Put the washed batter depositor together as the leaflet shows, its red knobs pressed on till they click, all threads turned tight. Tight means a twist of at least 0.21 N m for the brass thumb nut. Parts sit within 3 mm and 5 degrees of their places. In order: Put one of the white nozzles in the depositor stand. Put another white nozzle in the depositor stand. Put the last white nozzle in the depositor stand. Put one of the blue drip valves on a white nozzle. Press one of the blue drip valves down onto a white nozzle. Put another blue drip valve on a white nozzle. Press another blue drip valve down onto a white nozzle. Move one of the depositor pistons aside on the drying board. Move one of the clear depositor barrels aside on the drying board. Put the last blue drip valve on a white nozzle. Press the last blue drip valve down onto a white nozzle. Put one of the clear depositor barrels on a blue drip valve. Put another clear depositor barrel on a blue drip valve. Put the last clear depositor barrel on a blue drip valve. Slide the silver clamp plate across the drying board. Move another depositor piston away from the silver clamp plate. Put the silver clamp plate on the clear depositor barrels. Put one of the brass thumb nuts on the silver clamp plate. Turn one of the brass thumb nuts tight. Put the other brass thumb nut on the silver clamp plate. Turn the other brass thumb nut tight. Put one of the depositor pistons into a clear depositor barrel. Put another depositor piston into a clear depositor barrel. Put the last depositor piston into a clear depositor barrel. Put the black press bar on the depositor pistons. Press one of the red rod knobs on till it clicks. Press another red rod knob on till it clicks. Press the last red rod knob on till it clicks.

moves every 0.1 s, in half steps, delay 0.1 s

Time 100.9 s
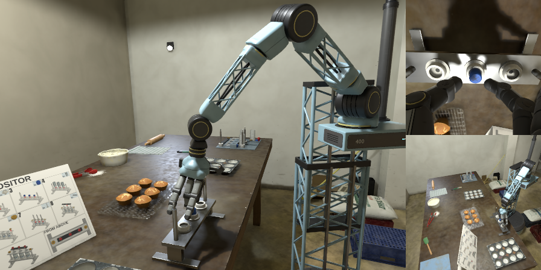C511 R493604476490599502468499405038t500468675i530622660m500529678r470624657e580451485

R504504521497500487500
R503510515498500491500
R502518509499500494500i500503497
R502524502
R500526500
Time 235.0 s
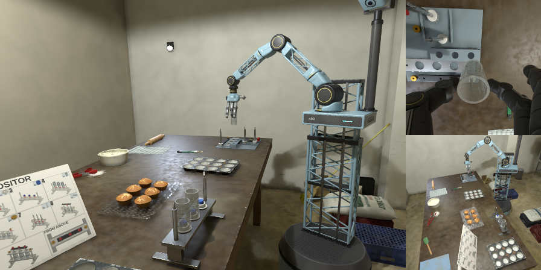C511 R554567796501600499467499406044t500465675i530594676m500532678r470595676e634435741

R498498498 B554502544
R497498495 B558502547
B563503551
R502498500500498500500 B566503556
R499498496 B569504557
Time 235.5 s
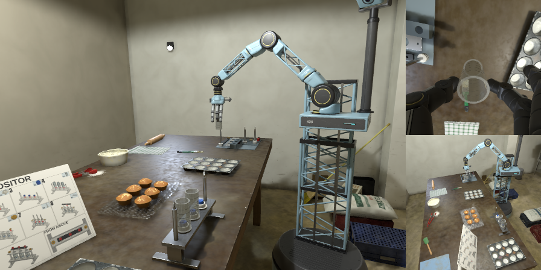C511 R521567746501600499483499401044t500465675i530594676m500532678r470595676e609435705

B571504558
B573504559
B574504559
B574504560
B573504560
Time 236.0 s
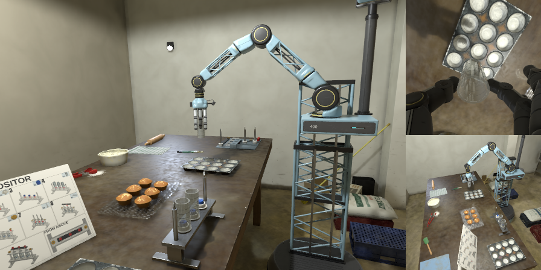C511 R488567664501600499508499400044t500465675i530594676m500532678r470595676e582435640

B572504559
B570504558
B568504555
B565504552
B561503548
